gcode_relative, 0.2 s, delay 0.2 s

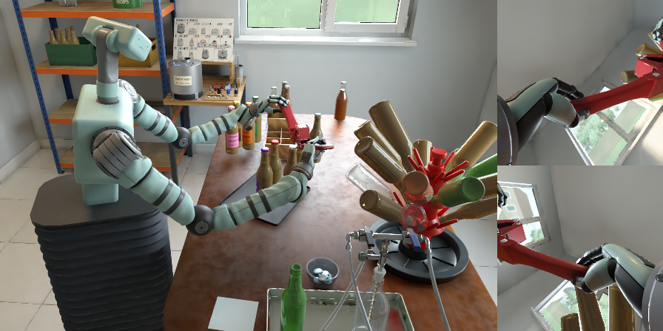R 704 -169 285, 85 49 -18, 4 29 96, 10, tips 11 32 102, 19 55 106, 6 56 106. L 706 209 283, 85 -50 -15, 0 28 -96, 10, tips 12 -33 102, 20 -56 105, 5 -57 106. Base. Camera 166 -1273 899, 22 84 -49, 97 -25 0

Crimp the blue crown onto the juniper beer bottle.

T1 G91 G1 X-0.5 Y34.2 Z29.0 A-17.0 B-0.4 C-0.2 S0.0
T2 G91 G1 X0.9 Y-34.7 Z29.7 A17.7 B-0.7 C0.1 S0.0
